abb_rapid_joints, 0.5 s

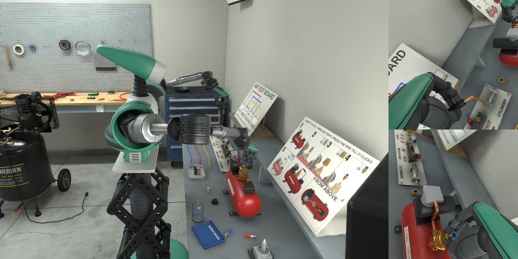R joints 113 46 -124 108 -90 33 -165, 486 -89 227, -1 0 -100, 69 73 -1, 9, tips 15 33 124, 24 56 126, 5 57 125, -10 40 59, -21 40 53. L joints 78 88 -60 110 100 -68 -7, 443 351 372, 1 0 -100, -87 50 -1, 8, tips 15 -35 124, 24 -58 125, 6 -58 125, -10 -43 56, -22 -42 51. Torso joints 368. Base. Camera 184 -1119 818, 6 93 -37, 100 -6 0
T_ROB_R: MoveAbsJ [112.8,45.8,-123.7,107.5,-89.8,32.8,-164.7], vmax, fine, tool0;
T_ROB_R: g_MoveTo 8.8;
T_ROB_R: Set_thumb [15.4,32.9,124.3];
T_ROB_R: Set_index [23.8,56.0,126.0];
T_ROB_R: Set_middle [5.5,57.4,125.0];
T_ROB_R: Set_ring [-9.6,40.2,58.9];
T_ROB_R: Set_little [-21.2,39.9,53.4];
T_ROB_L: MoveAbsJ [77.7,87.9,-60.1,110.2,99.7,-68.2,-7.5], vmax, fine, tool0;
T_ROB_L: g_MoveTo 8.1;
T_ROB_L: Set_thumb [15.2,-34.9,123.5];
T_ROB_L: Set_index [23.8,-58.0,125.3];
T_ROB_L: Set_middle [6.0,-58.0,125.2];
T_ROB_L: Set_ring [-10.1,-43.1,55.8];
T_ROB_L: Set_little [-22.2,-42.2,50.6];
Set_torso [367.7];
Set_base [0.0,0.0,0.0];

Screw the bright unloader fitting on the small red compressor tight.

T_ROB_R: MoveAbsJ [106.5,41.7,-115.0,114.3,-123.1,60.7,-99.5], vmax, fine, tool0;
T_ROB_R: g_MoveTo 0.0;
T_ROB_R: Set_thumb [16.4,47.8,119.3];
T_ROB_R: Set_index [22.0,47.3,122.5];
T_ROB_R: Set_middle [5.3,50.8,122.1];
T_ROB_R: Set_ring [-10.2,41.6,56.7];
T_ROB_R: Set_little [-21.3,41.2,51.8];
T_ROB_L: MoveAbsJ [77.5,87.9,-60.2,110.3,99.6,-68.1,-7.5], vmax, fine, tool0;
T_ROB_L: g_MoveTo 0.0;
T_ROB_L: Set_thumb [15.6,-46.8,119.6];
T_ROB_L: Set_index [22.4,-51.7,122.6];
T_ROB_L: Set_middle [6.3,-52.6,122.8];
T_ROB_L: Set_ring [-10.2,-43.2,55.7];
T_ROB_L: Set_little [-21.8,-42.3,50.7];
Set_torso [368.9];
